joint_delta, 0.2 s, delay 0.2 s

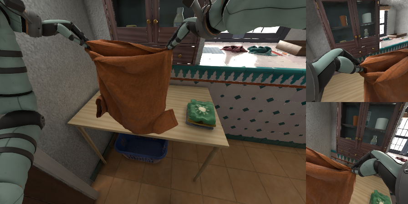R joints 132 58 -91 102 92 -47 112, 531 30 1298, 19 64 -74, 97 1 25, 0, tips 13 38 104, 18 43 106, 3 39 106. L joints 64 55 18 92 116 -121 78, 528 323 1298, 20 -64 -74, -97 -1 -26, 0, tips 14 -35 105, 18 -44 106, 3 -38 105. Torso joints 252. Base. Head 10 33. Camera 145 17 1388, 75 14 -64, 17 -98 -2

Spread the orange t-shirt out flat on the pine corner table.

R502502500503500499503500t504530482i497477488m502488492 L499502501502503500502500t504465480i498522488m501511493 B500500500
